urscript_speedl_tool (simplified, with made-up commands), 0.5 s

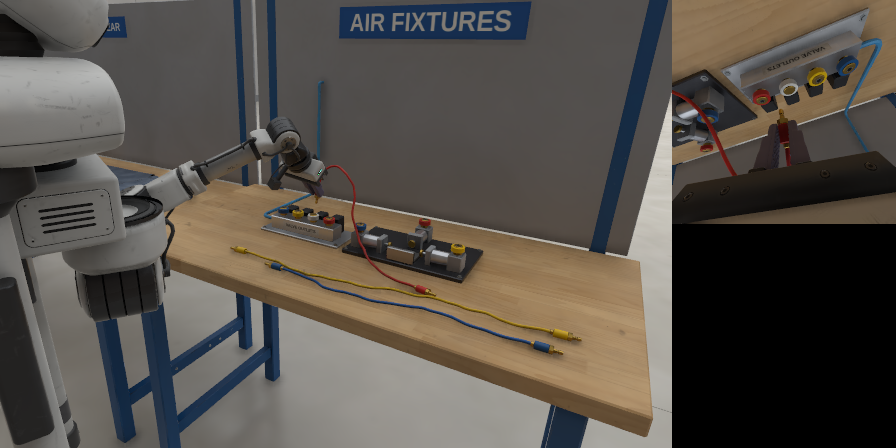R -45 346 1175, 32 75 57, -81 -9 57, 14. Camera 490, 1 35 94, 100 -2 0

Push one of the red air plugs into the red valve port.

speedl(in_tool([0.004, -0.044, 0.034, -0.01, -0.16, -0.26]), a=5)
rq_move(255)
